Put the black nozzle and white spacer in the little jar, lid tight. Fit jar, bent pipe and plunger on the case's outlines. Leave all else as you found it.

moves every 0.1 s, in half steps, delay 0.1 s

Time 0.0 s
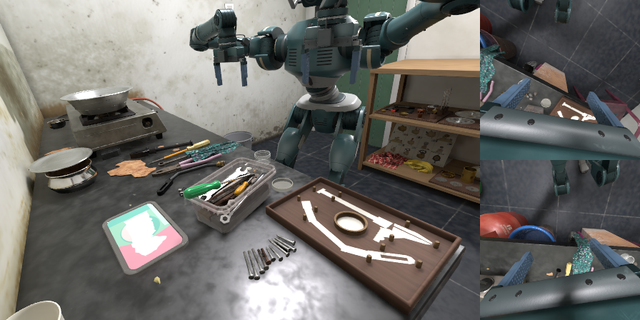C526 R490535490500600499580499440110e456494556 L556528413499600500580500440110e630485415

hold
B501501500
B502504498
B504507497
B506511495
B508514494
B510518492
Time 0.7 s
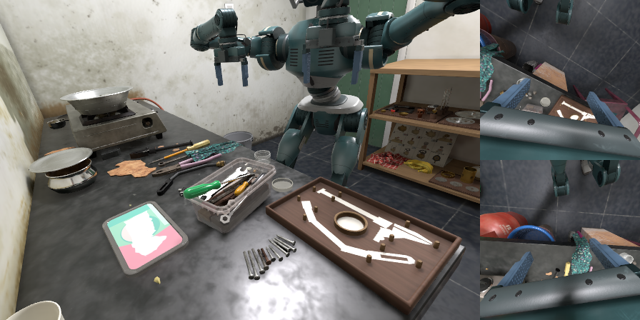C526 R491535488500600499579499439110e458494554 L556528410500600500580500440110e630485412

B512521491
B514524490
B515526489
B516529488
B518531487
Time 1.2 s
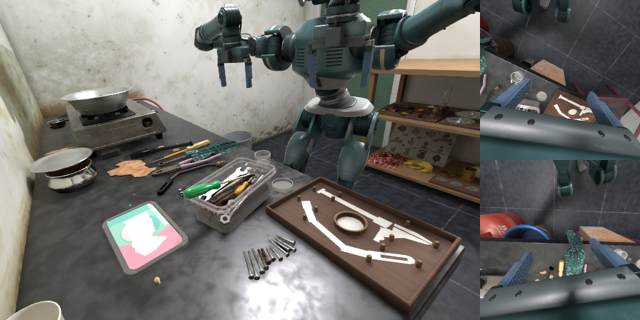C526 R495536479500600499577499436110e464494546 L557528399499600500578500437110e631485398

B519533486
B520535485
B521537484
B522537483
B522538483
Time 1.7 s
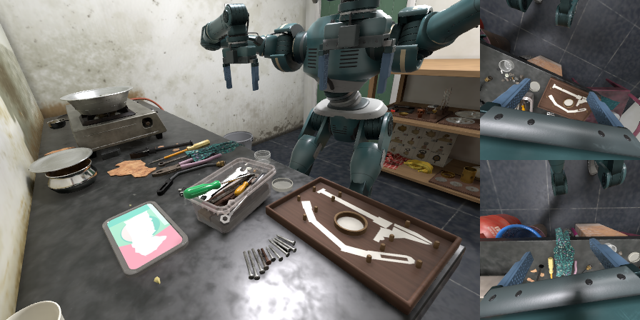C526 R500535465500600499574499432110e473494533 L558528381499600500574500433110e632485376

B522538484
B522539484
B522538483
B522538483
B521537484
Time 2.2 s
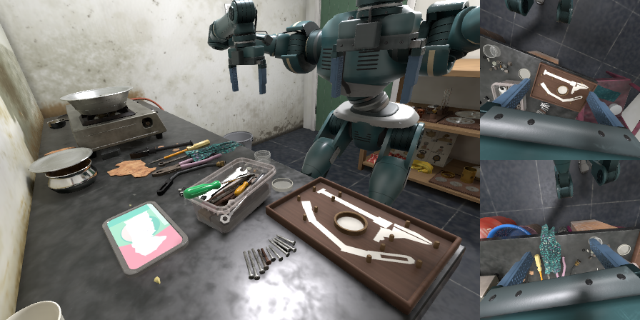C526 R505535448500600499569499428110e482494518 L557528361499600500570500428110e631485351

B521536485
B520533486
B518531486
B517530487
B516528488
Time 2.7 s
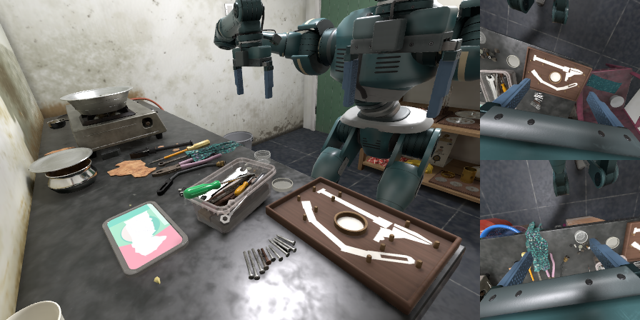C526 R509536432500600499565499424110e490494504 L556528342499600500565500424110e629485328

B514525490
B512522491
B511519492
B509515493
B507512494
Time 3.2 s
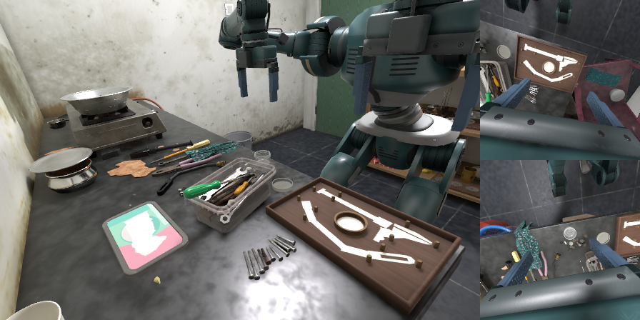C526 R511535421500600499562499421110e495494493 L555528330499600500563500422110e627485313

B505509496
B503505498
hold
hold
hold
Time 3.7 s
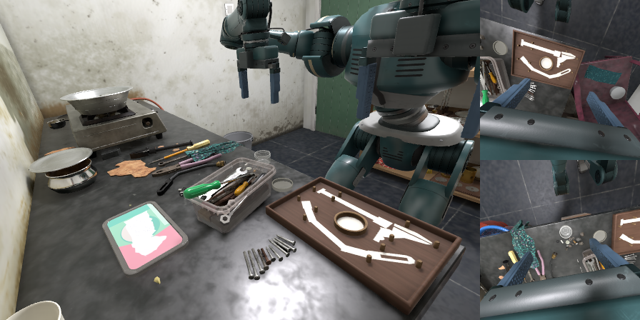C526 R511536418500600499561499421110e496494490 L554528326499600500562500421110e626485308

hold
R491506493500510500460
R482512486500522500460 L498502502500500500460
R469520476500540500460 L491508511500500500460
R455528465500556500460 L483518526500500500460
